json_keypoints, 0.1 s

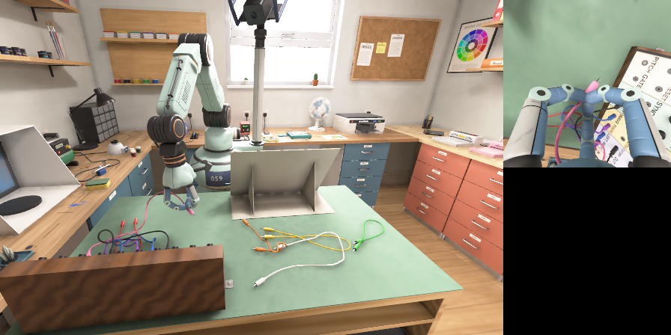R 513 -99 956, 0 12 -99, 98 -20 -2, 2, tips 0 -10 132, 6 3 130, -8 6 133. Base. Camera 1138 15 1339, -92 13 -38, 13 99 1
{"arm": {"points": [513.3, -113.6, 1075.1, 502.6, -97.2, 956.2, 524.0, -101.6, 955.7], "thumb": [0.0, -10.1, 132.2], "index": [5.6, 3.2, 129.7], "middle": [-8.2, 6.0, 132.5]}, "base": [0.0, 0.0, 0.000]}

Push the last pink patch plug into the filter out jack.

{"arm": {"points": [510.7, -140.7, 1091.5, 499.3, -145.2, 971.7, 516.7, -155.1, 972.1], "thumb": [0.0, -5.2, 130.1], "index": [4.4, 2.9, 129.3], "middle": [-2.8, 1.7, 128.4]}}
